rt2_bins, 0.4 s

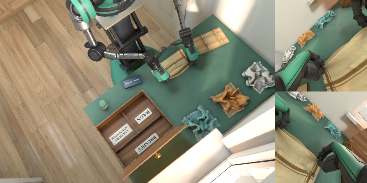R 491 -19 841, -2 0 -100, 99 12 -2, 0, tips 16 41 122, 23 54 125, 6 54 124, -10 43 56, -22 42 51. L 492 192 815, -1 1 -100, -99 12 2, 0, tips 16 -43 121, 23 -58 124, 6 -57 123, -10 -41 57, -21 -40 52. Base. Camera 946 -360 2203, -34 11 -93, 59 80 -12

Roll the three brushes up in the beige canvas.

0 128 128 128 128 128 128 255 128 128 128 128 128 128 128 128 128 128 128 128 128 128 128 127 128 131 128 128 128 255 128 127 128 128 129 128 128 129 128 128 126 127 128 127 127 128 128 128
